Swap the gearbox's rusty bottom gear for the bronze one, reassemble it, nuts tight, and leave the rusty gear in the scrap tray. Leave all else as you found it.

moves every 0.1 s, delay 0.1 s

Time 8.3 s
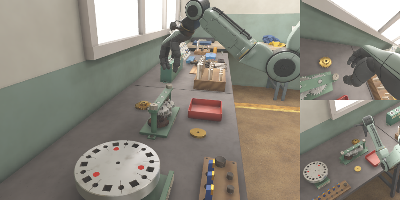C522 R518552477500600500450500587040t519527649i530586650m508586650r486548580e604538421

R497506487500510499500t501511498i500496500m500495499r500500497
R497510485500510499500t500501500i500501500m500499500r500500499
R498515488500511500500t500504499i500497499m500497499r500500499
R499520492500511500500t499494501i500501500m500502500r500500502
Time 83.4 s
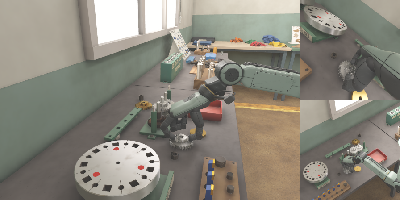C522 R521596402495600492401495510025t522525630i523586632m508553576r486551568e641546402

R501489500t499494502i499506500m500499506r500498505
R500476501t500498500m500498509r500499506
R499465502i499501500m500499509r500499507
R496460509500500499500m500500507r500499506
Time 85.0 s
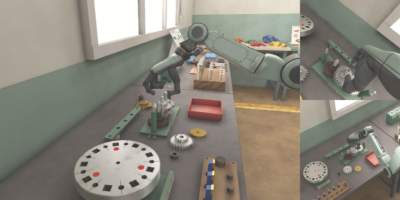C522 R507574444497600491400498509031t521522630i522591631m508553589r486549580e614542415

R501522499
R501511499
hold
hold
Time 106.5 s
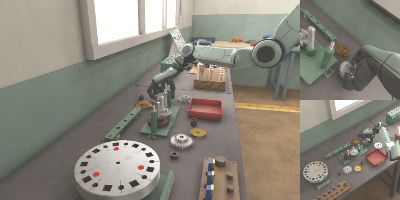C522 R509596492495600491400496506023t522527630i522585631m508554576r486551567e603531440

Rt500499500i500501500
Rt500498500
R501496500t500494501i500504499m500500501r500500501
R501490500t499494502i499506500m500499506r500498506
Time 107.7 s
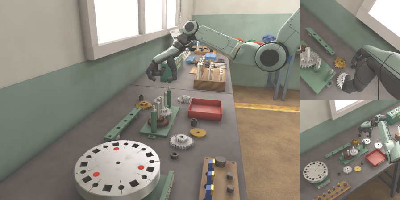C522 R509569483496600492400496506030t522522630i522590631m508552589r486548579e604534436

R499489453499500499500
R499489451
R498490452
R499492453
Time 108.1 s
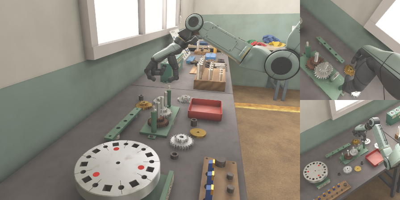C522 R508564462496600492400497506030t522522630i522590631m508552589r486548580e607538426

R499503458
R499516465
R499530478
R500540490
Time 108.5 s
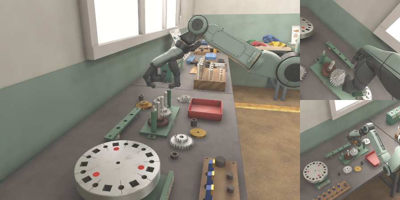C522 R507568445497600492400497506030t522522630i522590631m508552589r486548580e611541417

R500543497499501500500
R500539500
R501530501
R501519501
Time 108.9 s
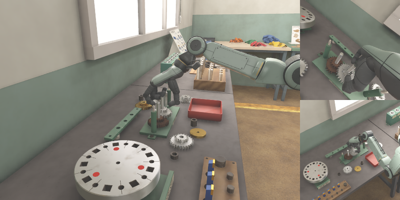C522 R507585443497600491400498507030t522522630i522590631m508552589r486548580e616543414

R500509501
hold
hold
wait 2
R500501500501500500500t500503499i500497499
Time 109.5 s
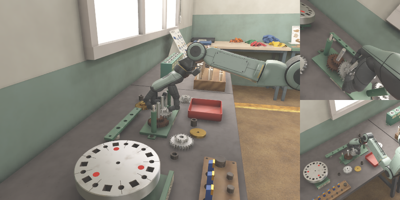C522 R507589444497600491400497507030t522522630i522590631m508552589r486548580e616543414

R500502499t501505499i501495499
R500502499
R500501500500501500500t500498500i501496500
Rt500500499i500499500
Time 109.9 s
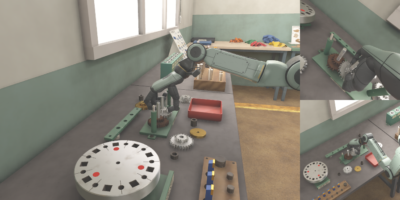C522 R508589444497600492400497507025t522525629i523586630m508552589r486548580e617543414

Rt500508498i501493498m500500499r500500498
Rt501516495i502486494m500500496r500500496
Rt502521494i503481492
Rt502518495i503483493m500500496r500500496
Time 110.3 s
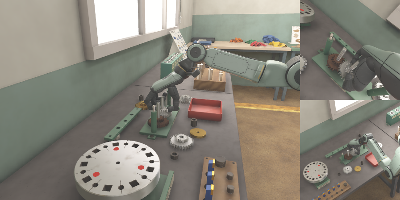C522 R508590444497600492400498508022t522527628i523584630m508552587r486548577e617543414

Rt501514496i502487495m500500496r500500497
Rt501510497i502491497m500500496r500500497
Rt501509498m500500496r500501497
Rt501510497m500500496r500501497
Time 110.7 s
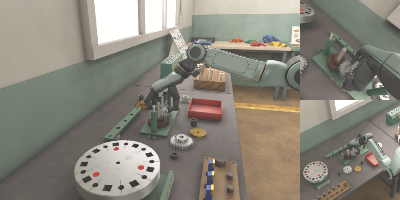C522 R508590444497600492400498508022t522527629i523584630m508552582r487548573e617543414

Rt501509497i501491497m500500496r500501497
R499499500m500500497r500501497
R500493500500500501500t501511497i501489496m500501498
R500487500501500502500t501513496i502487495r500501498
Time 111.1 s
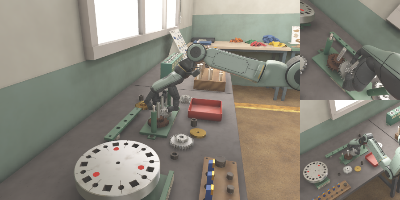C522 R508589444497600492400498508022t522527629i523584630m508552577r486550569e617543414

R500482500t501515495i502485494m500501499r500502499
R500480500500500501500t501518493i503483492m500501499
R500479500t502520492i504481491
R500480500i504480491
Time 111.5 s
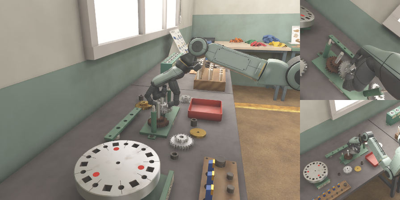C522 R508583444495600492400496508023t522527629i522584631m508554576r486552568e617543414

R500481500
R500479500
R500479500
R500480500
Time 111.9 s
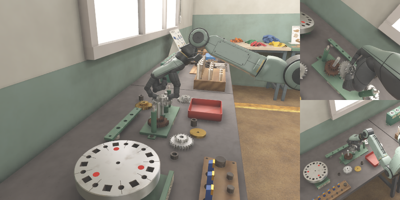C522 R508575444495600492400496508023t522527629i523584631m508554576r486552568e616543414

R500481499
R499481497
R495482484
R491484468
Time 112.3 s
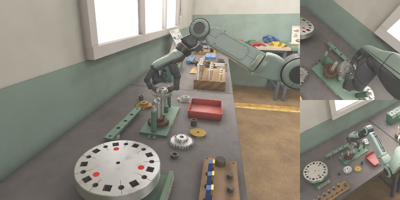C522 R507567442495600492400496508023t522527629i523584631m508554576r486552568e614542415

R487490456
R485496450
R484498448
R484497449
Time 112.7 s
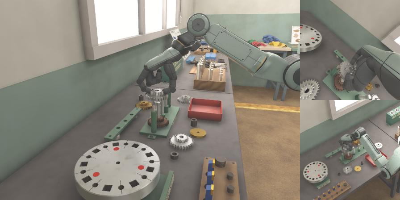C522 R501564422496600492400496508023t522527629i523584631m508554576r486552568e611542411

R485498451
R487503454
R489515461
R491527471
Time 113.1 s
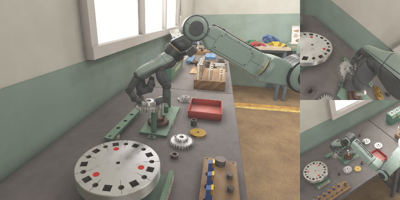C522 R494565401495600492400496508023t522527629i523584631m508554576r486552568e607541405

R495539485
R499545496
R501546500
R501541501
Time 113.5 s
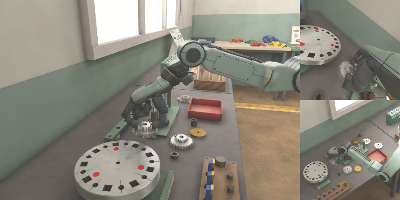C522 R492583395496600492400496508023t522527629i523584631m508554576r486552568e609542402

R501530501
R501518502
R501507502
hold
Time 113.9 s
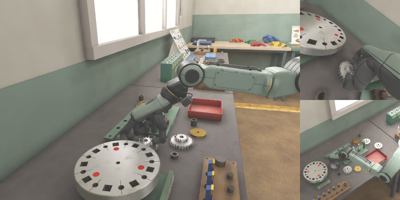C522 R492596395496600492400496508023t522527629i523584631m508554576r486552568e611542402

hold
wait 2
R500501500t501511496i501490496
Rt499500500i500499500
R501500500t500499500i500501500
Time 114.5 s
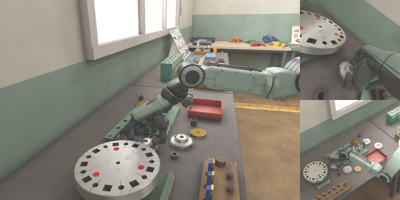C522 R492596395495600492400496508023t522527629i523584631m508554576r486552568e611542402

hold
Rt500498500
Ri500500499
R500497500t500494501i500505499m500500501r500500501
R500493500t500496500i499506499m500499506r500498505
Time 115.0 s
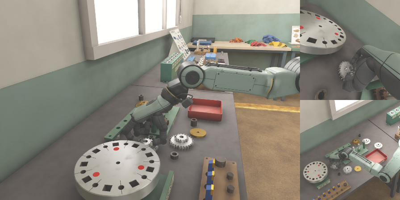C522 R492596395495600492400496508026t522525629i523586631m508554576r486552568e611542402

R500485500t500498499i499504499m500499507r500497508
R501480500t500501499i499500500m500500507r500497508
R500480500m500500507r500499506
R500484500m500499506r500499504
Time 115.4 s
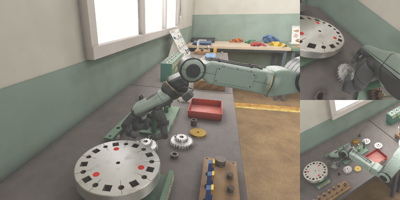C522 R492590395495600492400496508032t522522629i522591630m508553583r487549575e611542402

R500490500m500499505
hold
hold
hold
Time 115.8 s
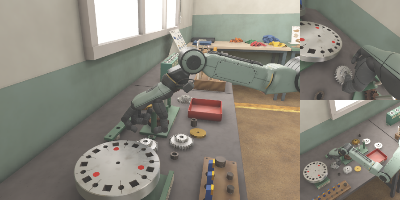C522 R492585395495600492400496508030t522522629i522590630m508552589r487548579e611542402

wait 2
Rt500498504i500504506m499500505
Rt501490514i501515516m499503524
Rt501477519i504526518m498527549
Rt500470513i506527511m500564552
Rt500477505i506514504m501561533
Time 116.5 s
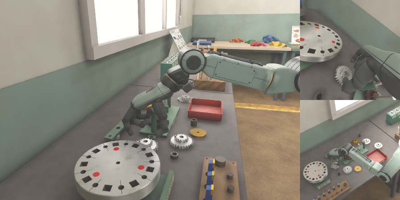C522 R492586395495600492400496508052t523511643i523607647m507556617r487548579e610542402

Rt497489500i505504501m502541511
Rt497495499i503503499m501520500
hold
R500498500t499502501i501500500m501499499
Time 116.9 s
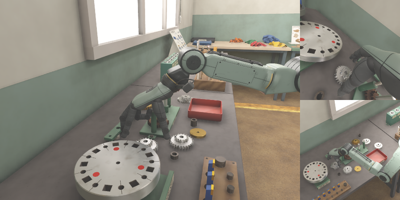C522 R492586395495600492400496508114t520488648i530622650m508620651r487548579e610542402

R500490500t500506501i501496500m500491500
R500480502501500499500t500509501i501493500m500488500
R502469507502498499500t500511501i500493499m500495500
R504464513503496499500m500496500
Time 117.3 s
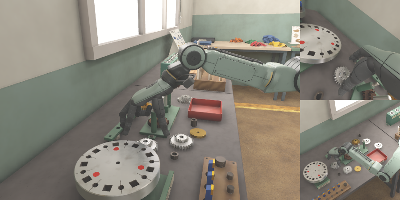C522 R492581396496600493400496508105t520492648i531616652m508616650r487548579e610542402

R508467522503494499500t500506499i500501499m500496500
R510472531502493498500t500497499i500499500
R512477538502493498500t500500499i500498500m500498500
R513480542503492498500t500501500i500499500m500499500
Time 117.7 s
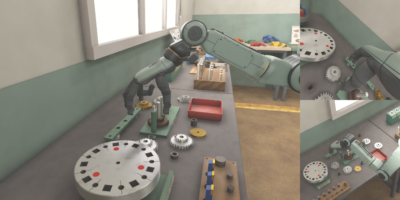C522 R495567405497600496400497500092t520501649i531613650m508611650r487548579e607541405

R513485543503492498500t500512501i500496501m500495500r500501498
R512492540502492498500t500499500i500499500m501500500r500500501
R510510531501493499500t500502500m500499500r500500501
R507528522501495499500t500509500i500496500m500495500r500500498
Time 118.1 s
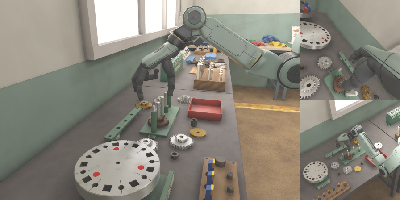C522 R501560423500600500401499487083t520506650i530609651m508607650r487549578e606540412

R504541511t500498499i500501499m500502500r500500501
R501546503500499500500m500503500r500500501
R500545500
R500540500t500497500i500501500
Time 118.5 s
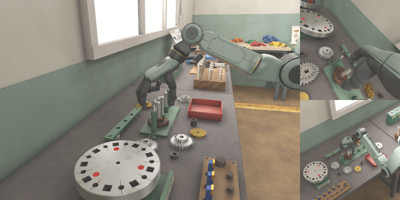C522 R503576429501600500402501482085t520505649i531609650m508609650r487548580e610541413

R501530499
R500519499
R500509500
R500503500
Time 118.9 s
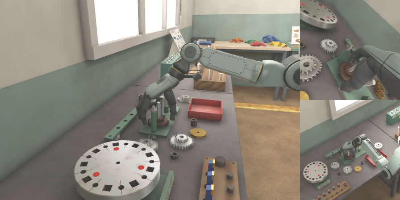C522 R503590429500600500402500482089t519502649i531610650m508610650r487548580e613542412

hold
hold
hold
R501501500500501500500t500502500i500496500m500497500
R501502500500502500500t500504500i500494500m500495500
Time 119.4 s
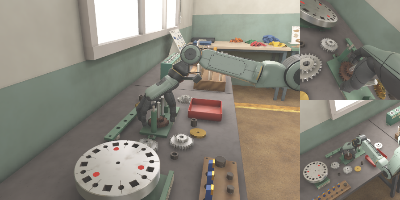C522 R503591429500600500402500482089t519502649i531610650m508610650r487548580e613542412

Rm500495500
Rt500504500i500494500m500495500
Rt500504500i500494500m500495500
Rm500495500
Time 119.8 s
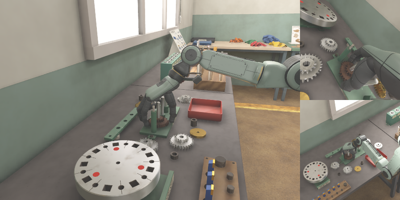C522 R503591429500600500401500484078t520506649i531603650m508604650r487548580e614542411

Rt500504500i500501500m500501500
Rt500507500i500496500m500497499r500500499
Rt501522499i499488500m500489498r500500497
Rt502536495i499480498m499481496r500500496
Rt503538494i498478498m499480496
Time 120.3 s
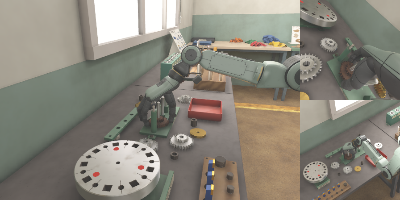C522 R503591429500600500401500484074t519510649i531602650m508603650r487548579e614542411

Rt505538493i498475497m499478496r500500496
hold
Rt505538492r500500497
R501499499m500479495r500501497
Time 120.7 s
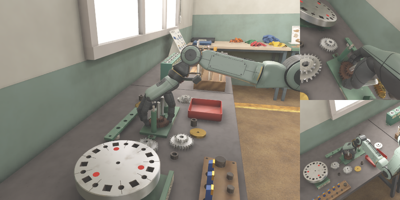C522 R503591429500600500401500484068t518513649i530600650m508600650r487548574e613542412

R502495499
R502491499r500501497
R501486499
R501482499t505538492r500501497
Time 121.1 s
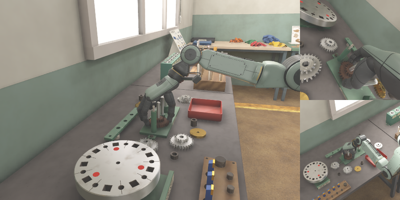C522 R503591429501600500401501484068t518514649i530600650m508600650r487549571e613543412

R501478499t504539492i499477497
R501477499
R501476499r500502499
R501476499
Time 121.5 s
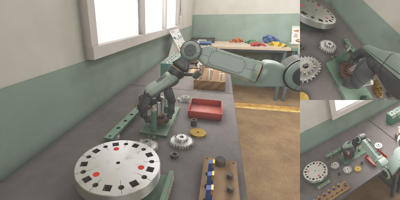C522 R503587429501600500401501484068t518514649i530601650m508600650r486550568e613542412

R501476499
R501476499
R501477499
R502477499t504539490i498473496m499475494
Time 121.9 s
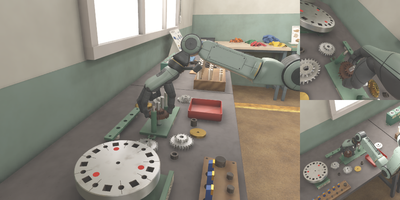C522 R503581429501600500401501484064t518517649i531600650m508600650r486552567e612542412

R499483499t505530491i499480496m500483497
R497488500t502517494i499485497m500487498
R496487500t502517494i499489498m500489499
R497484500t502521491i499490498m500490498
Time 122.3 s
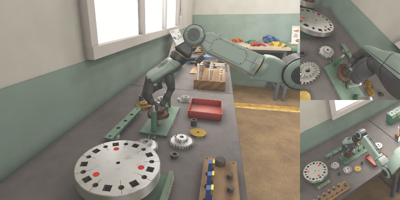C522 R504574429501600500401501484004t522547644i529570646m508572645r486552567e611542412

R497480500t502524489i499490498m499489497
R498478501t501526488i499489497m499487495
R501480501500498501500t501519492i499488497m499488496
R504484504500497500500t502517493i498486495
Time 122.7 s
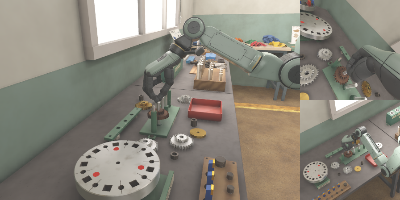C522 R504568429500600500401500484000t522556641i529567647m507562644r486552567e609541413

R516490512500495500500t498485507i501506502m501509506r500496513
R517497511t498489506i501503502m502507505
R508500504500498499500t498493505i501500502m501503504
R501500500500499499500t499501502
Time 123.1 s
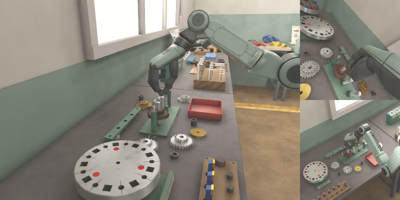C522 R509563433499600500402499478001t520548647i530569649m508567649r487548577e611541414

Rt500504501i500494500m500496501
Rt500504500i500494500m500496500
Rt500495501i501502501m501504501
Rt500475502i501520502m501523502
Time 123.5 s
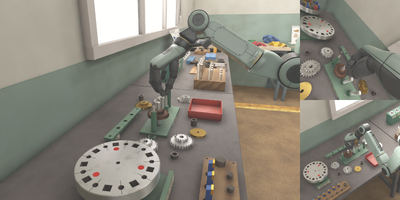C522 R509563432500600500403500478000t519549649i531564651m508564650r486548580e610541415

Rt501463501i503543500m500536501
Rt500462498i500533499m499535499
Rt500474498i498522498m499524498
Ri498511498m500513498
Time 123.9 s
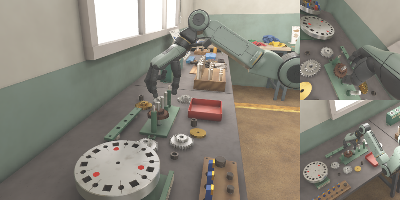C522 R509563433500600500403500478064t520516651i533599652m508597652r486548580e610541415

Ri499507499
hold
Rm500501500
hold
hold
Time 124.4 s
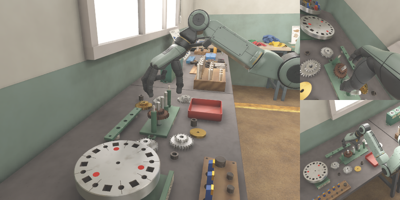C522 R509563433500600500403500478089t520502649i531610650m508610650r486548580e610541415

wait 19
R496496497500501500500
R490490494500503500500
R487499492500504500500
R487516492500504500500
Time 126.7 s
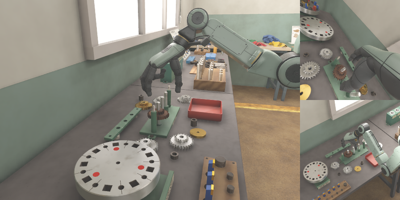C522 R507561431500600500402500480089t520502649i531610650m508610650r486548580e608541415

R491525494500503500500
R497525498500504500500
R500525500500504501500
R501524500500504501500
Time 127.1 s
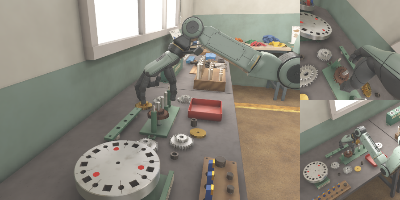C522 R503570429501600500401501485089t520502649i531610650m508610650r486548580e609541413

R501524500500504500500
R500524500500504500500
R500520500500503501500
R500516500500503501500
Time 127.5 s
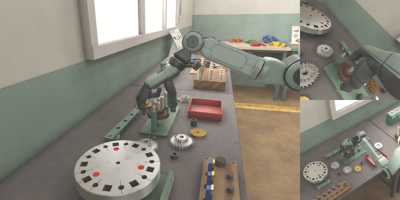C522 R503581429501600500400501491089t520502649i531610650m508610650r486548580e612542411

R500510500
hold
hold
hold
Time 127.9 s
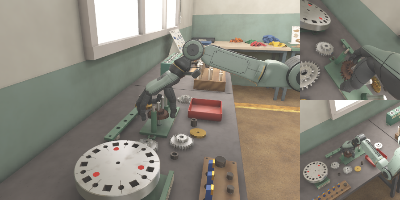C522 R503586429500600500400500494089t520502649i531610650m508610650r486548580e614543411

hold
R501500501500501500500i500497500m500497500
R501501501t500503499i500495500m500495500
Ri500495500m500495500
Rt500503500i500495500m500495500
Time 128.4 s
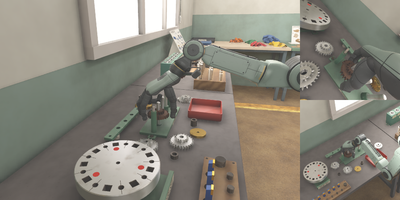C522 R503586429500600500400500495084t520504649i531606650m508606650r486548580e614543411

Rt500505500i500495500m500495500
Rt500506500i500495500m500495500
Ri500495500m500495500
Rt500501500i500501500m500501500
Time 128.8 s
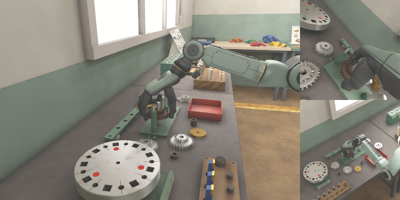C522 R503586429500600500400500495073t520509648i531601650m508601650r486548580e614543411

Rt501514500i500493500m500494499r500500498
Rt502530497i499486499m500487497r500500496
Rt503541493i499479498m499480496
Rt503536493i498479498r500500496
Rt504538492i498476497m499478496r500500497
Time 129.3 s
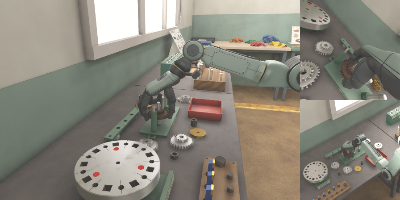C522 R503586429500600500400500495065t519515649i531600650m508599649r487548577e614543411

R500498499r500500497
R500497499r500501497
R501494499t504539491m500481495r500501497
R501489499
